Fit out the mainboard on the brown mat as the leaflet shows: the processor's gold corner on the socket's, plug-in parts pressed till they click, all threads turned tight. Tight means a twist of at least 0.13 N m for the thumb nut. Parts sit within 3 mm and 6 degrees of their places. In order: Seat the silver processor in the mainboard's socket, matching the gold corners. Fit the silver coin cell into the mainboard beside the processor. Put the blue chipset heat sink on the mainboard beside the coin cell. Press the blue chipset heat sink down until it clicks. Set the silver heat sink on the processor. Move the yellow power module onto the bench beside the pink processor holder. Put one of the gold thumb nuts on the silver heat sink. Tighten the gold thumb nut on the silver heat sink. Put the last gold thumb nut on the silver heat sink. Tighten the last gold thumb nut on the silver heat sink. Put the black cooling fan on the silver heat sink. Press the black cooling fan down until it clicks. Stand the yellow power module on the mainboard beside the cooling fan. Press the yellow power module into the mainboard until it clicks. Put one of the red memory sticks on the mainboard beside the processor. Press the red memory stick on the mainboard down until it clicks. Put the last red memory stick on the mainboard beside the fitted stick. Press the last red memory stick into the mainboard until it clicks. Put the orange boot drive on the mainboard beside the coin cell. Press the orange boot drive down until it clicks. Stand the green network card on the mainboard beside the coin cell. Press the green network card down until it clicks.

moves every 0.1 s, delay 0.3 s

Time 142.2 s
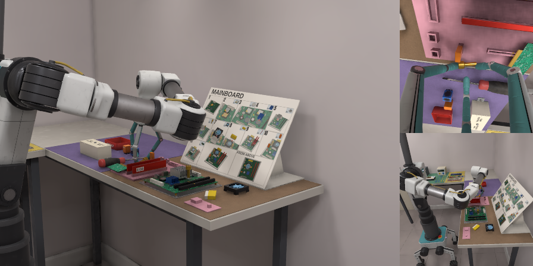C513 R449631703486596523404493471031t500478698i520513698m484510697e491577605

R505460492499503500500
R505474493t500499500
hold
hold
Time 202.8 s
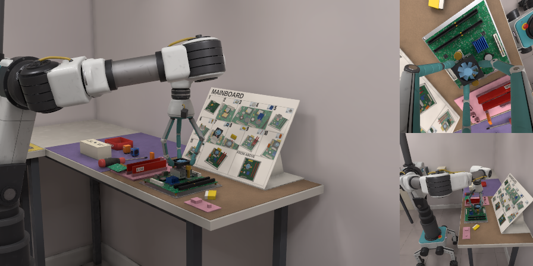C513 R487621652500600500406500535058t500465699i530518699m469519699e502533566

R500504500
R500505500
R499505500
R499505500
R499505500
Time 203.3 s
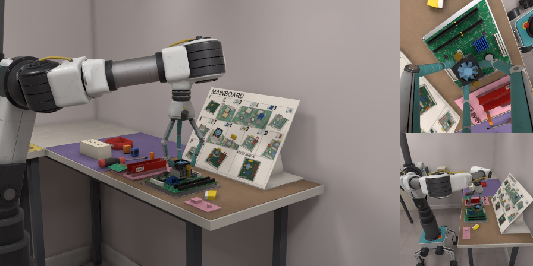C513 R488622652500600501406500535058t500465699i530518699m469519699e502533565

R499505500
hold
hold
hold
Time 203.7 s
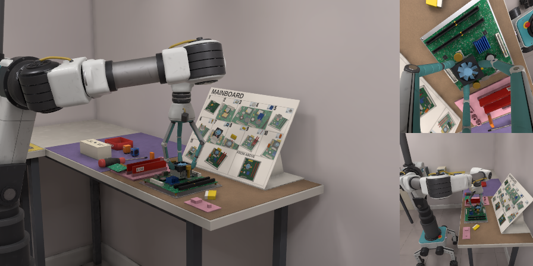C513 R488624652500600501406500535058t500465699i530518699m469519699e503534566

Rt500511498i486493497m515488496
Rt500504499i495498499m505496499
Rt500499500i501500500m500501500
Rt500499500i501501500m499501500
Rt500499500i502501500m499501500
Rt500498500i502501500m498500500
R498499500t500496500i503502500m497501500
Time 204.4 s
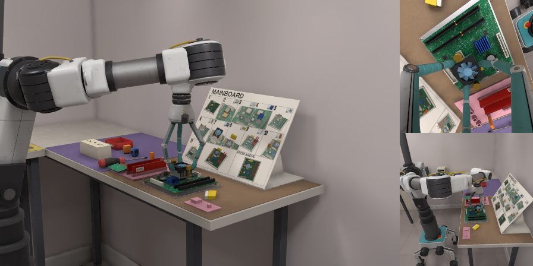C513 R488625652500600501406500535061t500463699i531518699m467520699e503535566

Rt500497500
Ri502501500
Rt500499500i502501500
R499498500t500499501i502501501
R499493500t500499501e499494500
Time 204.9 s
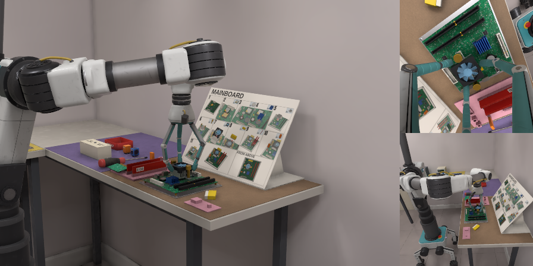C513 R488625652500600501406500535068t500460699i534520699m464521699e503535566

R499488500e499493498
R498485500
R498484500t500503500i498498500m502499500
R496488500t500508500i493495500m507496500
R495492499t500512500i490494500m510494500
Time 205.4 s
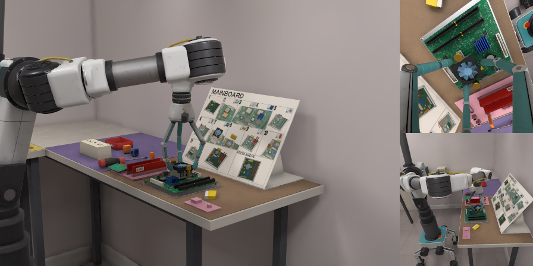C513 R488623652500600501406500535071t500458699i536521699m464521699e502533566

Rt500512500i490494500m510494500
Rt500502500i497498500m502499500
R498502500t500507498i490494498m509495498
R498505500t500502500i497498500m503498500
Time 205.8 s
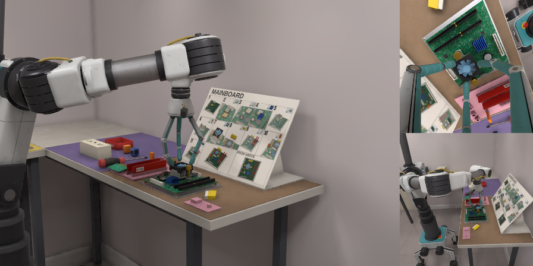C513 R487620652500600501406500535052t500469700i528516700m472516699e502532565

R498508500t500506499i494497499m506497499
R499509500t500499501i502501501m499501501
R499511500
R499513500i502502501m498501501
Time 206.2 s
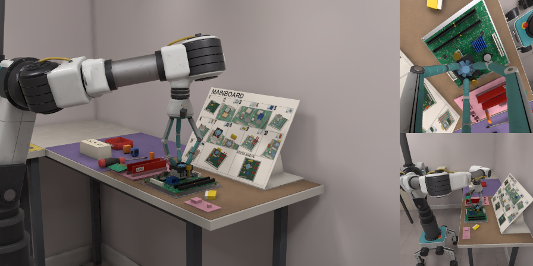C513 R487621652500600501406500535037t500475699i521512699m479513698e502532565

R499514500
Ri503502502m497501502
Ri501502502m499500501
Rt500505499i493497499m507496499
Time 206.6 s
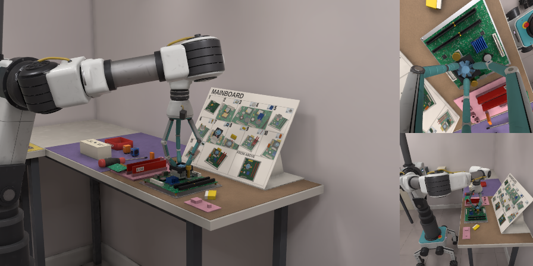C513 R487621652500600501407500536036t500475699i521512698m480512698e502533566

Rt500511497i486493496m514492496
Rt500515496i481490495m519489494
R499510500
R496500501t500506500i499499500m501499500
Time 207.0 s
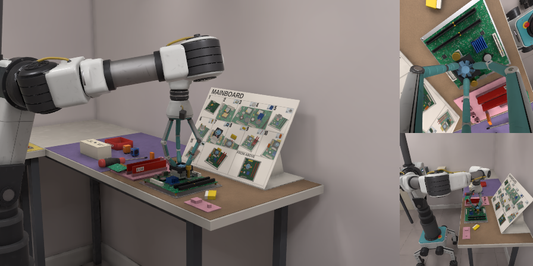C513 R487622652501600501407500536034t500475698i520511698m481511698e502533566

R495489501500499502500t500496503i513508504m487508504
R497479498500494502500t500489504i519512505m480512505
R502472494500488501500t500493503i513508504m487508504
R507478487501478500500t500493501i510506502m490506502
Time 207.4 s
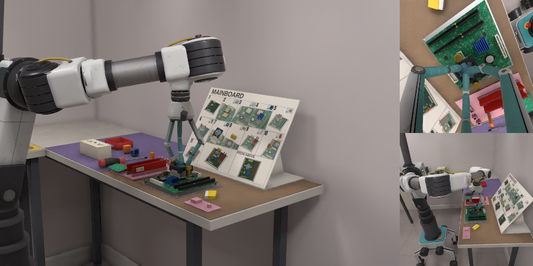C513 R488622651501600500407501536009t500482696i507503694m494503694e502533566

R512490482500469500500t500490500i510506501m490506501
R515500479500463500500t500485500i513508500m487508500e500507474
R517504478500460500500i510506500m490506500e499506475
R517505477500460500500
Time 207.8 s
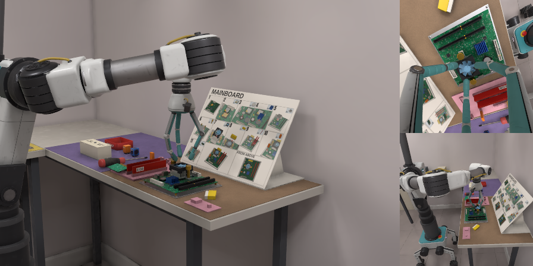C513 R488616650500600500402500521044t500471699i525514699m476514699e502531563

R517505478500459500500
R516507478500459500500
R517507478500459499500
R517506477500458499500
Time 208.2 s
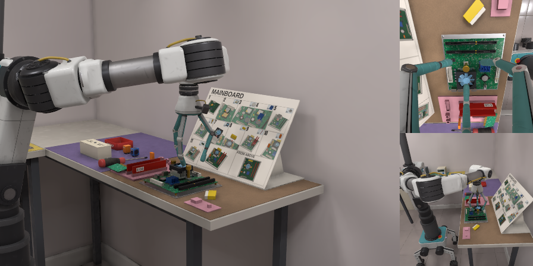C513 R494617643500600501402500479071t500458699i536521699m464521699e502533555

R516506477499458499500
R516506477499458499500
R517506478499459499500
R517506478500459500500
